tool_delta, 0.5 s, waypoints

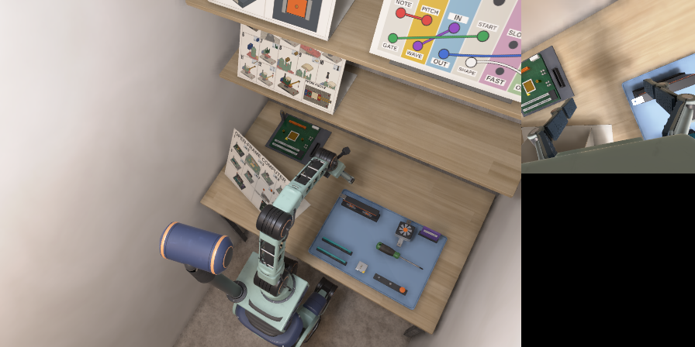R 12 1633 743, 14 96 24, 76 5 -65, 138. Base. Camera 1800, -18 89 42, 98 19 0

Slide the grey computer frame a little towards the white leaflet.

R500500500500500500500 B518580498
